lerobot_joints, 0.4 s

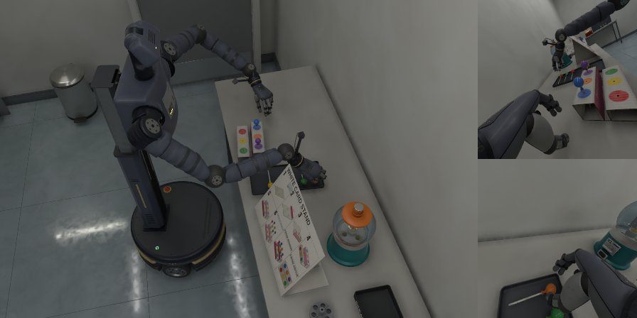R joints 44 8 -35 59 7 -57 68, 733 -117 838, 19 33 -92, 87 -50 1, 42, tips 15 19 124, 24 75 126, 7 76 125, -10 40 66, -21 39 60. L joints 44 67 -76 88 -30 31 93, 500 272 833, 11 -38 -92, -58 72 -37, 42, tips 15 -18 124, 23 -76 125, 7 -75 125, -10 -40 66, -21 -39 59. Torso joints 727. Base. Camera 539 -1342 2453, -7 63 -78, 100 4 -6
{"right_j1.pos": 44.4, "right_j2.pos": 8.3, "right_j3.pos": -35.0, "right_j4.pos": 59.2, "right_j5.pos": 7.2, "right_j6.pos": -57.4, "right_j7.pos": 67.5, "right_grip.pos": 44, "right_thumb_x.pos": 14.7, "right_thumb_y.pos": 18.6, "right_thumb_z.pos": 124.2, "right_index_x.pos": 23.6, "right_index_y.pos": 75.5, "right_index_z.pos": 125.6, "right_middle_x.pos": 6.6, "right_middle_y.pos": 75.6, "right_middle_z.pos": 125.3, "right_ring_x.pos": -9.8, "right_ring_y.pos": 40.2, "right_ring_z.pos": 66.1, "right_little_x.pos": -21.1, "right_little_y.pos": 38.9, "right_little_z.pos": 59.8, "left_j1.pos": 44.2, "left_j2.pos": 67.0, "left_j3.pos": -76.2, "left_j4.pos": 88.3, "left_j5.pos": -29.6, "left_j6.pos": 30.9, "left_j7.pos": 93.1, "left_grip.pos": 44, "left_thumb_x.pos": 14.8, "left_thumb_y.pos": -18.0, "left_thumb_z.pos": 124.4, "left_index_x.pos": 23.3, "left_index_y.pos": -75.8, "left_index_z.pos": 125.5, "left_middle_x.pos": 6.8, "left_middle_y.pos": -74.9, "left_middle_z.pos": 125.4, "left_ring_x.pos": -9.7, "left_ring_y.pos": -40.0, "left_ring_z.pos": 66.1, "left_little_x.pos": -21.4, "left_little_y.pos": -39.2, "left_little_z.pos": 59.3, "t1.pos": 727.1, "forward.pos": 0.0, "left.pos": 0.0, "turn_left.pos": 0.0}

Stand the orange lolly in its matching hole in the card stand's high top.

{"right_j1.pos": 44.0, "right_j2.pos": 7.6, "right_j3.pos": -35.2, "right_j4.pos": 56.7, "right_j5.pos": 6.2, "right_j6.pos": -54.8, "right_j7.pos": 68.0, "right_grip.pos": 37, "right_thumb_x.pos": 14.8, "right_thumb_y.pos": 22.6, "right_thumb_z.pos": 124.2, "right_index_x.pos": 23.6, "right_index_y.pos": 72.0, "right_index_z.pos": 125.6, "right_middle_x.pos": 6.6, "right_middle_y.pos": 72.6, "right_middle_z.pos": 125.3, "right_ring_x.pos": -9.8, "right_ring_y.pos": 40.4, "right_ring_z.pos": 65.3, "right_little_x.pos": -20.8, "right_little_y.pos": 38.8, "right_little_z.pos": 59.8, "left_j1.pos": 44.3, "left_j2.pos": 67.0, "left_j3.pos": -76.2, "left_j4.pos": 88.3, "left_j5.pos": -29.6, "left_j6.pos": 30.9, "left_j7.pos": 93.1, "left_grip.pos": 44, "left_thumb_x.pos": 14.8, "left_thumb_y.pos": -17.9, "left_thumb_z.pos": 124.3, "left_index_x.pos": 23.3, "left_index_y.pos": -76.7, "left_index_z.pos": 125.4, "left_middle_x.pos": 6.7, "left_middle_y.pos": -74.9, "left_middle_z.pos": 125.4, "left_ring_x.pos": -9.7, "left_ring_y.pos": -40.0, "left_ring_z.pos": 65.9, "left_little_x.pos": -21.1, "left_little_y.pos": -38.6, "left_little_z.pos": 59.1, "t1.pos": 727.1, "forward.pos": 0.0, "left.pos": 0.0, "turn_left.pos": 0.0}
